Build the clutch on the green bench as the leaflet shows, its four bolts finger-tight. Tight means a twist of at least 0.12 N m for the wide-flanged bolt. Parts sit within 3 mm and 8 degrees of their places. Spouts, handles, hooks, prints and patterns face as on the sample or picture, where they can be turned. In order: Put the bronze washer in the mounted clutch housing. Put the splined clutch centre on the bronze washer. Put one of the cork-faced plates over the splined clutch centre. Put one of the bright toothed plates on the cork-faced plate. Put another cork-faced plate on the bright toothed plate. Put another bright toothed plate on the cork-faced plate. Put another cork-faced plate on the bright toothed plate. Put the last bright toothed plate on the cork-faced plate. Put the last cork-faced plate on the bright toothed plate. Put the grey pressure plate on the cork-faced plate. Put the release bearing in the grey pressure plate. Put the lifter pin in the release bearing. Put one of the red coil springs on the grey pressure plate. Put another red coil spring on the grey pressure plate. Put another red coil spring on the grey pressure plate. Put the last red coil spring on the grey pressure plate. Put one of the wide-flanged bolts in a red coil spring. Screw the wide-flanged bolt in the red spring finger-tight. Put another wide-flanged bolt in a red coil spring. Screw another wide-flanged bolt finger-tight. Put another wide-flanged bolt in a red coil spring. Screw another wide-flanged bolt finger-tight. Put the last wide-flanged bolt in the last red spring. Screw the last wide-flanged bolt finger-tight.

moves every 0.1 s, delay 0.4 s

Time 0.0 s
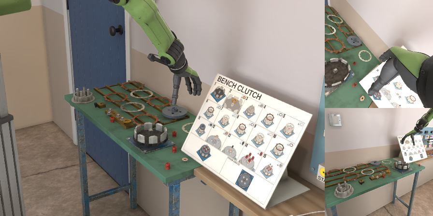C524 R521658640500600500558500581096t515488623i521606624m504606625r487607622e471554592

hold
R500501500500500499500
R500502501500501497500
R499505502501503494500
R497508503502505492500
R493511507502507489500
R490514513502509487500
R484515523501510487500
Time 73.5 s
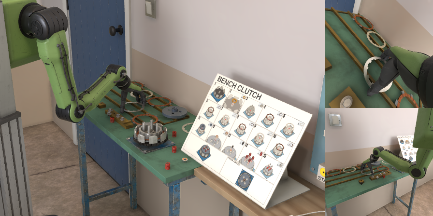C524 R468710738502600500559499580096t517486622i522607622m504607623r486604622e416679657

R500498500
hold
hold
R500497500
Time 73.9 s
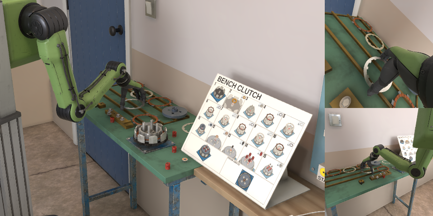C524 R468706738502600500559498580096t517486622i522607622m504607623r486604622e416679658

R500494500
R500489500
R499485500
R499477498498499500500
R499470496
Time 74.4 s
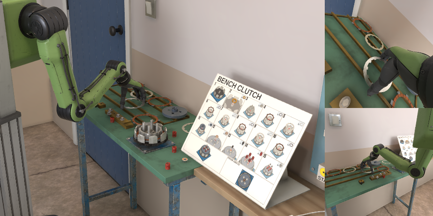C524 R468706738502600500559499580096t517487622i522607622m504607623r486604622e416679658

R500470492498500500500
R499482493498501500500
hold
hold
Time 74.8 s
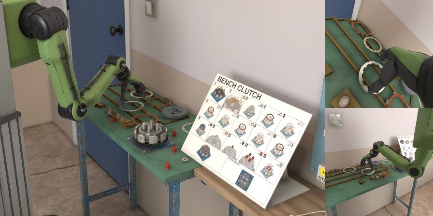C524 R467699737502600499559499581096t517490623i522606622m504606623r486603622e418678660

R500496500500501500500
R500492500501501500500
R500491500502502500500
R500492499503502500500
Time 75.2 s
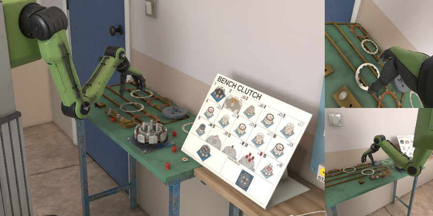C524 R467691735503600497559501580096t517490624i522606622m504606623r486603622e420678661

R500495499502502500500
hold
hold
hold
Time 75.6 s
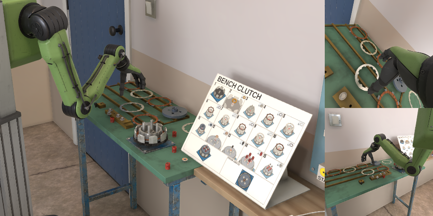C524 R467688735502600499561500579096t517490624i522606622m504606623r486603622e421677662

hold
Rt499490495i499508497m500509497r501512495
Rt499485493i499512494m500515492r502517491
Rt501478487i499519488m500522486r501524484
Rt498483488m500516488
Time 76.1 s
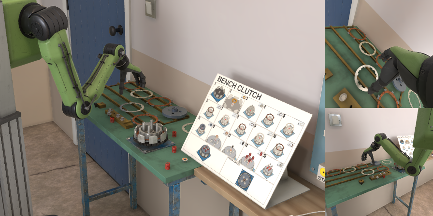C524 R467687735502600500562498578096t517490624i522606622m504606623r486603622e421677661

Rt498490491i500509493
Rt499497496i500505496r500504497
Rt500498497
hold
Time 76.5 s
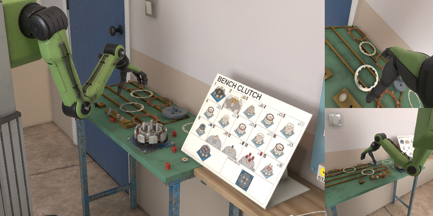C524 R467687735502600500562498578096t517470614i521622613m504625613r487625610e421677661

Rt500499499i500501499
R500502501t500508507i500491507m500492507r500491507
R500506501t500512510i500488510m500488510r500487510
R499513502500499500500i500488509m500488509r500488510
R499521503500498500500t500508505i500490507m500489507r500490507
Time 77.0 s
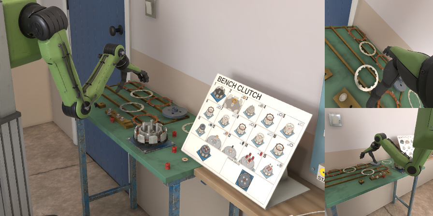C524 R467687735502600500562498578096t515464606i521629607m504630608r487631604e421677661

R499527504500498500500t500505503i500495504m500495504r500495503
R500529504500498500500t500504502i500496502m500496502r500496502
R500525504t500504502i500498501m500498501
R500517503t500500501i500496501m500497501
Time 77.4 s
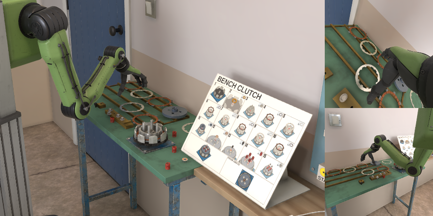C524 R467691735502600500561498579096t515475616i521617617m504618618r487618615e420678660

R500509501t501509503i500490504m500494502
Rt500497499i500501500m500501500
R500500500t500499500m500502500
Rt500497499
